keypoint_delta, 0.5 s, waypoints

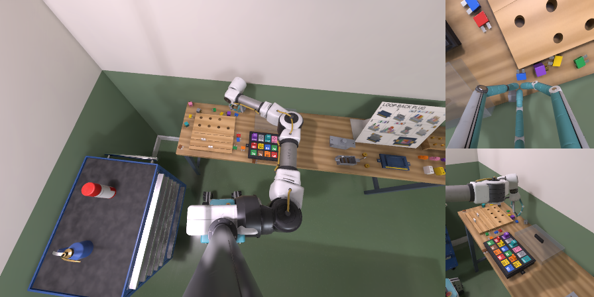R 106 1018 690, 8 99 14, -51 -8 86, 5, tips 0 -9 199, 8 4 199, -8 4 199. Base. Camera 1084, 0 93 36, 100 0 0

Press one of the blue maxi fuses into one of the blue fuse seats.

R497515496508498510502495517i500500500m500500500 B500499500
